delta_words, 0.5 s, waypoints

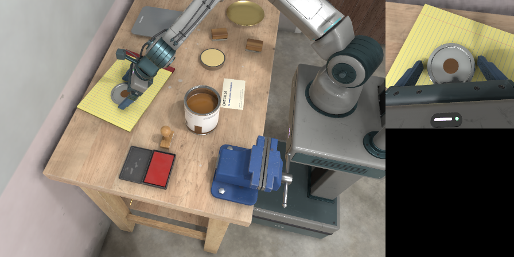R -232 793 618, -62 78 -1, -1 0 100, 110. Camera 817, 0 86 51, 100 0 0

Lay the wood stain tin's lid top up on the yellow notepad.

R right 19 up 31 away 2 tipright 1 open 1
